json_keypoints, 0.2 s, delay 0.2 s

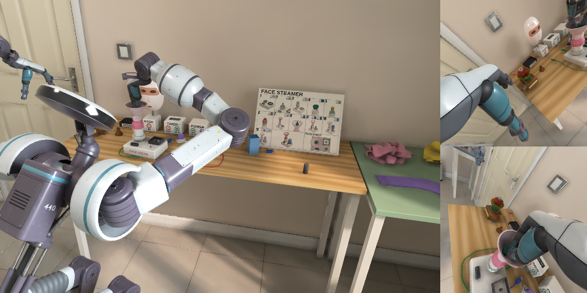R 649 165 222, 4 7 -100, 49 87 8, 0, tips 22 45 153, 24 74 154, 9 55 79. L 447 556 275, 0 0 -100, -100 0 0, 119, tips 21 14 152, 30 -130 154, 6 -130 154. Base. Camera -417 -834 722, 79 41 -44, 47 -88 3
{"right": {"points": [644.2, 156.6, 341.9, 643.7, 156.0, 221.5, 653.5, 173.4, 223.0], "thumb": [22.4, 45.4, 153.0], "index": [24.3, 74.3, 154.4], "middle": [8.8, 55.3, 78.7]}, "left": {"points": [446.9, 556.3, 395.0, 377.4, 556.3, 275.0, 516.4, 556.2, 275.0], "thumb": [21.4, 13.5, 151.9], "index": [29.9, -129.6, 153.6], "middle": [5.8, -130.1, 154.5]}, "base": [0.0, 0.0, 0.000]}

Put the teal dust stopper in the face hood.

{"right": {"points": [644.5, 156.6, 332.4, 644.0, 156.1, 212.0, 653.9, 173.5, 213.6], "thumb": [24.4, 56.4, 149.8], "index": [25.0, 64.2, 150.9], "middle": [8.8, 55.3, 78.6]}, "left": {"points": [446.9, 556.0, 395.0, 377.3, 556.1, 275.1, 516.3, 556.0, 275.0]}, "base": [-0.1, -0.2, 0.000]}
